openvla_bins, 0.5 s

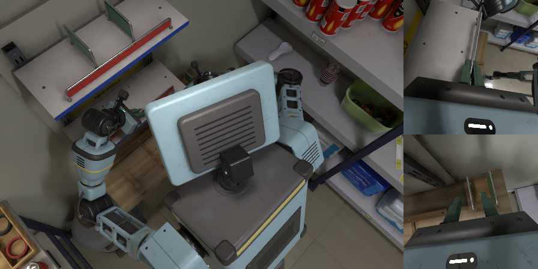R -63 -223 1456, -46 -12 88, 72 -62 30, 45. L -212 -75 1137, 44 -19 88, 70 68 -20, 4. Base. Camera 1417, 6 -38 -92

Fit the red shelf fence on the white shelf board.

128 128 128 128 128 128 104 127 131 135 128 128 128 0 128 128 128
